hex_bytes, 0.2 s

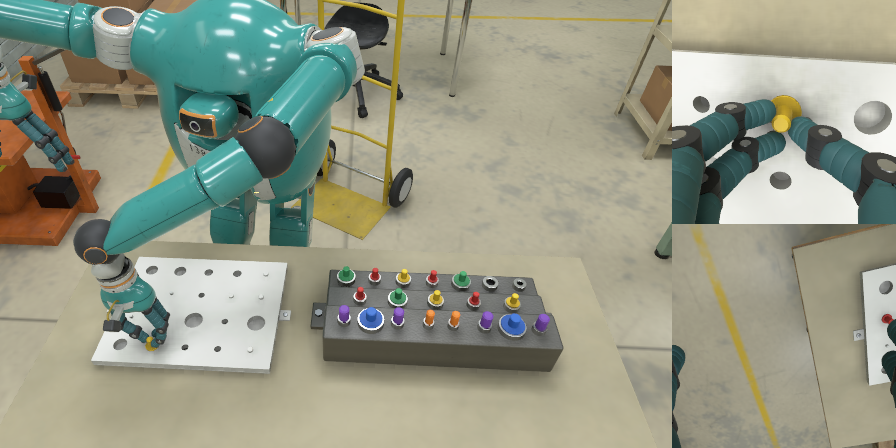R -579 554 773, 0 100 0, 97 0 -23, 126, tips 0 -75 146, 12 74 147, -12 74 147. L -349 791 533, 10 99 -7, -99 10 6, 4, tips 0 11 145, 12 -13 146, -12 -6 147. Base. Camera 830, 0 69 73, 100 0 0

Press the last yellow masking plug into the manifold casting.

8008008008008008000008008008008008008008008008008077EB782800800800FFF8007867CC80085E7E08008397D9800800800
